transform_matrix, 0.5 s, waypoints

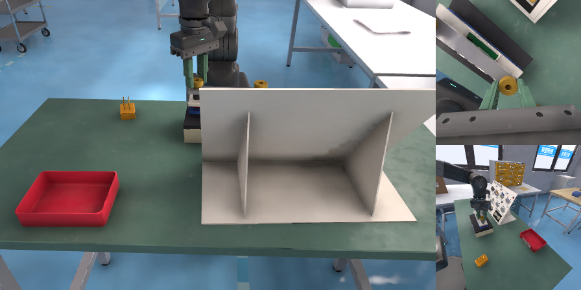R 448 -100 148, 0 1 -100, 62 -78 -1, 32. Base. Camera 1195 -120 485, -81 8 -58, 9 100 1
matrix: 0.781 0.624 -0.002 0.448 0.624 -0.781 0.005 -0.100 0.001 -0.005 -1.000 0.148; gripper: 0.032
base: 0.000 0.000 0.000

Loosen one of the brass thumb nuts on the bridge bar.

matrix: 0.043 0.999 0.004 0.448 0.999 -0.043 0.005 -0.101 0.005 0.004 -1.000 0.149; gripper: 0.022
